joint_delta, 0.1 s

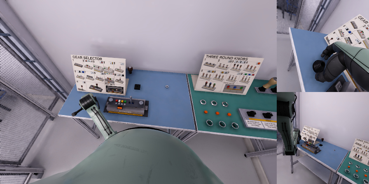R joints -46 10 106 -4 -79 6, 464 407 887, 1 1 -100, 77 64 1, 69, tips 19 12 149, 31 100 150, 8 100 150, -14 48 80. Torso joints 677. Base. Camera 102 8 1647, 58 6 -81, 11 -99 0

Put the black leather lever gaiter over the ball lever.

R500498494500509501501t500500500i500500500m500500500r500500500 B500500500
